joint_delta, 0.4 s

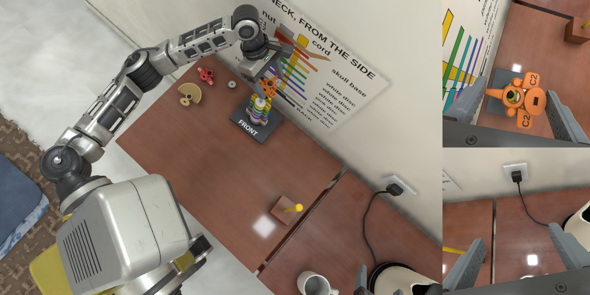R joints 120 91 -93 107 -83 73 1, 451 -415 356, 65 20 -73, 30 -96 0, 80. L joints 83 23 -52 60 87 -95 137, 591 113 291, 11 -49 -87, -98 -21 0, 72. Torso joints 422. Base. Camera 253 -97 1117, 14 18 -97, 79 -61 0

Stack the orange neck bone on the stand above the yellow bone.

L488501499503497507492493
